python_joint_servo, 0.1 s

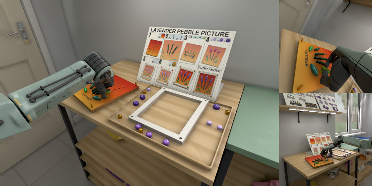R joints 13 -5 100 37 -60 -52, 556 26 38, 19 11 -97, 84 50 22, 4, tips 23 38 129, 25 70 131, 8 53 78, -13 50 69. Torso joints 716. Base. Camera 50 -395 416, 77 37 -52, 40 -91 -6
arm.servo_j([0.224, -0.082, 1.741, 0.648, -1.048, -0.911])
arm.gripper.move(0.004)
arm.move_thumb(0.023, 0.038, 0.129)
arm.move_index(0.025, 0.070, 0.131)
arm.move_middle(0.008, 0.053, 0.078)
arm.move_ring(-0.013, 0.050, 0.069)
torso.move(0.716)
base.move(0.000, 0.000, 0.000)

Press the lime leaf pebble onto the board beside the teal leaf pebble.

arm.servo_j([0.223, -0.081, 1.713, 0.657, -1.026, -0.930])
arm.gripper.move(0.000)
arm.move_thumb(0.023, 0.043, 0.127)
arm.move_index(0.025, 0.066, 0.129)
arm.move_ring(-0.013, 0.050, 0.070)
